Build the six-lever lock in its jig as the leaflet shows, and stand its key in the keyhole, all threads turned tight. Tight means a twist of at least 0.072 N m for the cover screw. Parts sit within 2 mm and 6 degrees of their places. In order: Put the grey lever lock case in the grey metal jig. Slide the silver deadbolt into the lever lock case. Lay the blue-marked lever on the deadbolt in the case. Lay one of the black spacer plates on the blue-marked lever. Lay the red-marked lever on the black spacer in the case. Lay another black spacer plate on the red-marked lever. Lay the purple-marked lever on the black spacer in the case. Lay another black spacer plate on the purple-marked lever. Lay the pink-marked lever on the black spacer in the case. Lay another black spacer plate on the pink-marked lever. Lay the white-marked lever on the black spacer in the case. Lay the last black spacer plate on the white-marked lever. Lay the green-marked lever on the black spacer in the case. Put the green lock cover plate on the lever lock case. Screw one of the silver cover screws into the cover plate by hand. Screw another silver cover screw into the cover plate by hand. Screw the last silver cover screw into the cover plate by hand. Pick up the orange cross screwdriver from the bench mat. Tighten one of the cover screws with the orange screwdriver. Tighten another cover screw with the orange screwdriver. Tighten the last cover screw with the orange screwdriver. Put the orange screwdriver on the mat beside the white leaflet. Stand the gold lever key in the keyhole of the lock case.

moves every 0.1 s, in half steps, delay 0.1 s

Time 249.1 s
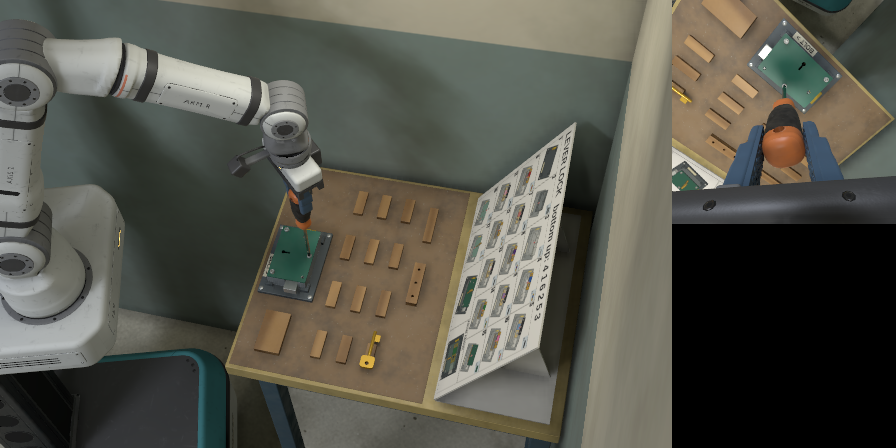C556 R458833486500600500448500585033e376733475

hold
hold
R500496500
R500484500500496500500
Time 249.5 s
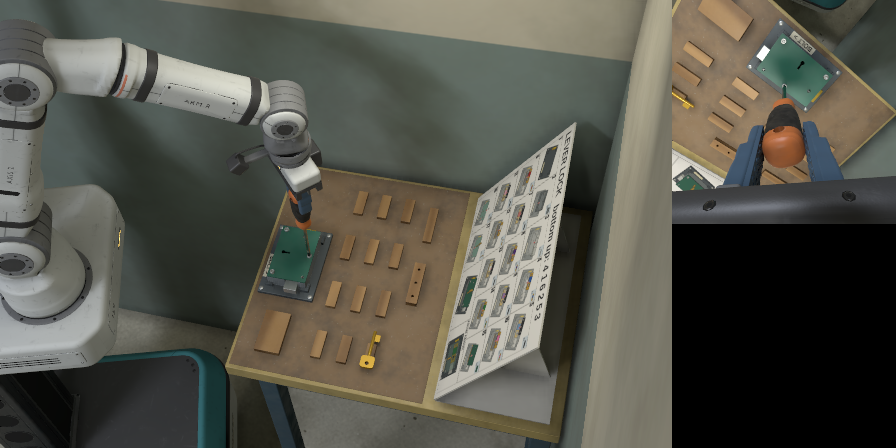C556 R458833486500600500452500588033e376733475

R499476502500470500500
R496478505500440500500
R494488508500412500500
R491492511502394501500
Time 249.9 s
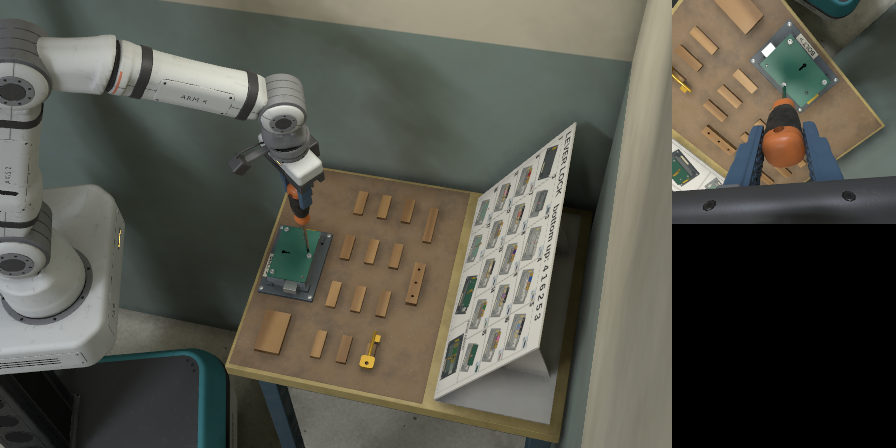C556 R458830487500600500433500574033e374733475

R488496511502388501500
R490498512500386500500
R490500515500386500500
R489498514502386501500
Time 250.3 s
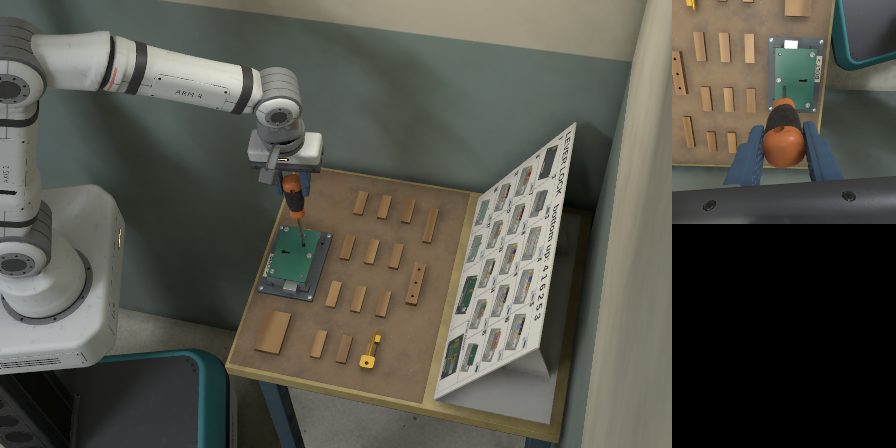C556 R456829489500600500400500502033e372732476

R490498512502386501500
R490500512502386501500
R489500514500384500500
R489500514500384500500
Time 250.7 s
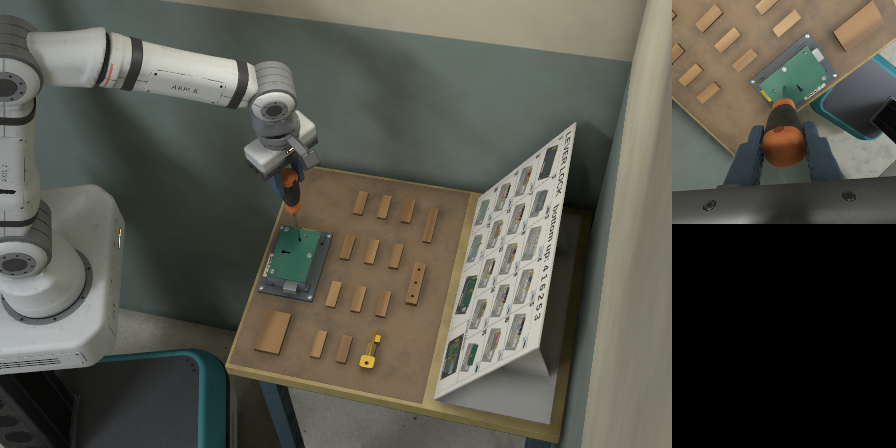C556 R454829492500600500433500426033e371731476

R489498514500386500500
R490500512502386501500
R489500514502386501500
R489500514500386500500
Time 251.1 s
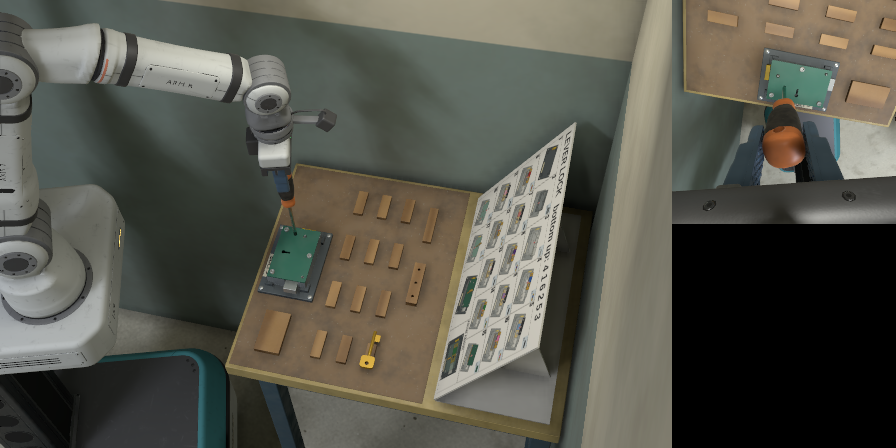C556 R451829495500600500513500401033e369731477

R489498514500386500500
R488498511502386501500
R490500512502386501500
R490500512501388498500
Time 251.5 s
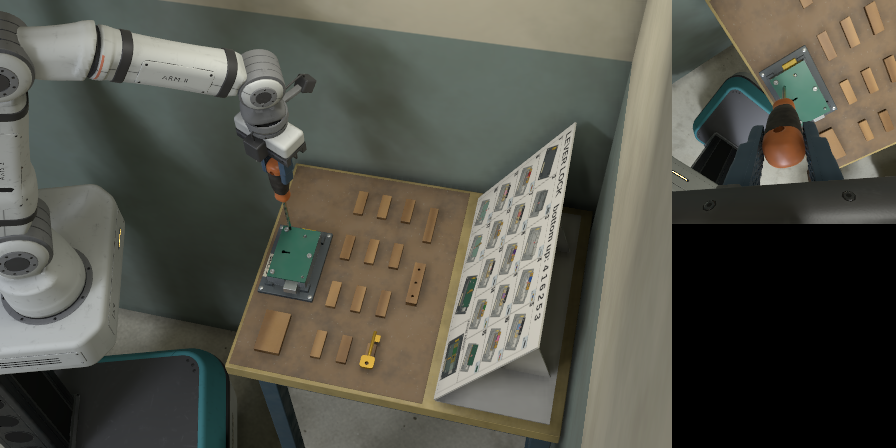C556 R449829498500600500584500445033e368731477

R491502511501404498500
R492506507500426500500
R497506503500458500500
R499502502500486500500
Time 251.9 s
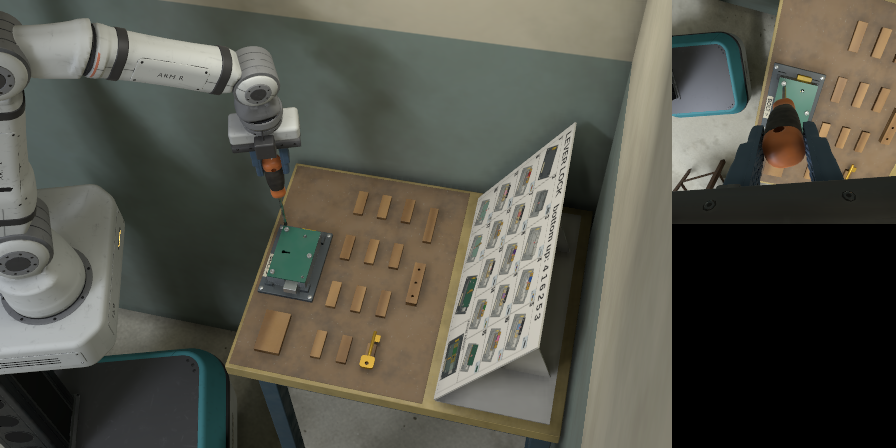C556 R447829500500600500599500513033e366730478

R500498500
hold
hold
R500504500
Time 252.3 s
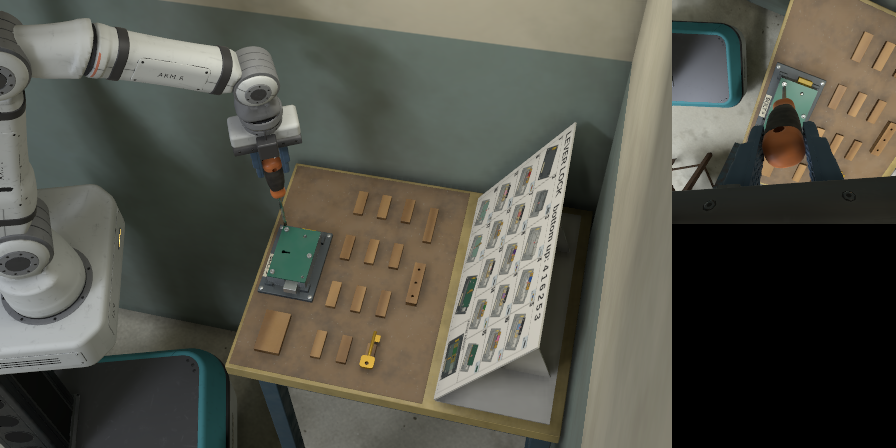C556 R447830500500600500598500519033e367730478

R500508500
R500514500
R500518500
R499514502
